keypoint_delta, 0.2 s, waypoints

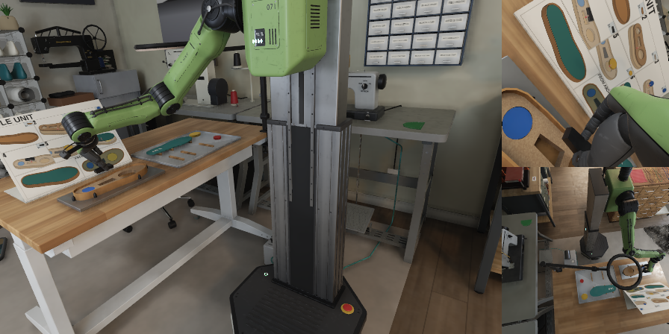R -539 375 1000, 29 88 39, -76 -4 65, 9, tips 15 30 125, 15 63 126, 7 45 64, -10 42 57. Base. Camera 464, -2 38 92, 100 7 0

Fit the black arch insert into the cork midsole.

R500500501492500505506501493t500509498i501492498m500499501r500500500 B500500507
